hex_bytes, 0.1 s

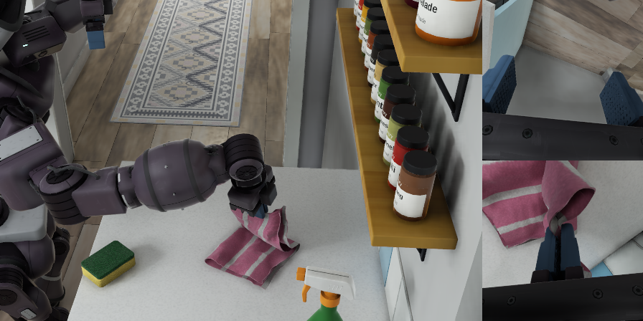R 40 872 1019, 17 95 26, 47 -31 83, 3. L -359 721 1511, 0 100 0, -20 0 98, 94. Camera 990, 0 59 81, 100 -1 0

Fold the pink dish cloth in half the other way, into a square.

7E18D880E8967FF809FFF800801800800800800000
